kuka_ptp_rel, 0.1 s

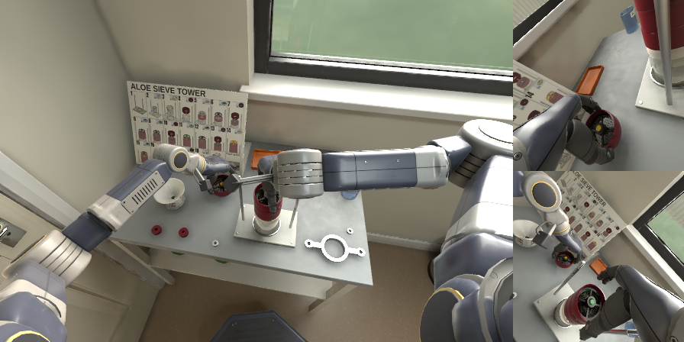R joints 33 83 -94 121 45 -86 85, 421 -64 208, 0 0 -100, 100 9 0, 92, tips 15 -7 125, 24 101 125, 6 100 125, -10 40 66, -22 39 60. L joints 33 51 -77 71 65 -53 -26, 560 71 50, 0 -1 -100, -58 81 -1, 70, tips 16 -5 124, 24 -89 125, 6 -90 125, -10 -43 56, -22 -42 51. Torso joints 609. Base. Head -5 52. Camera 110 -6 683, 62 -6 -79, -9 -100 0

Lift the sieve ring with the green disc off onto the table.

L: GRIP(55.0)
